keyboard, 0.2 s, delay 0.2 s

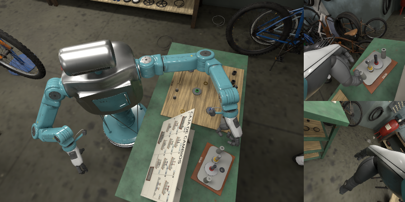R -435 1009 208, -2 100 9, 26 10 -96, 96, tips 15 -12 123, 21 106 124, 4 106 125. L 289 836 258, -26 95 -20, -67 -3 74, 17, tips 17 -25 106, 17 -69 108, 6 -44 74. Base. Camera 1026, -5 87 49, 100 6 0

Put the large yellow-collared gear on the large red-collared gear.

L> d10 f11 w45 e1 l1
